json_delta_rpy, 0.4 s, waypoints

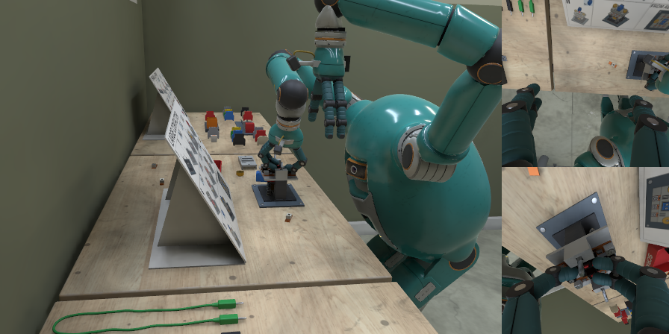R 398 66 90, -1 -38 -93, 91 -39 15, 18, tips 0 -18 130, 12 17 131, -12 17 131. L 374 315 275, 0 0 -100, 0 -100 0, 126, tips 0 75 145, 12 -74 147, -12 -74 147. Base. Camera 639 1083 443, -15 -94 -32, -99 14 3

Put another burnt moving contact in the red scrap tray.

{"right": {"position": {"x": 0.1, "y": 0.0, "z": -1.2}, "grip": 0.06, "thumb": {"thumb_x": 0.0, "thumb_y": 6.0, "thumb_z": 0.0}, "index": {"index_x": 0.0, "index_y": -5.0, "index_z": 0.0}, "middle": {"middle_x": 0.0, "middle_y": -5.0, "middle_z": 0.0}}, "left": {"position": {"x": 0.0, "y": 0.1, "z": -0.1}}}
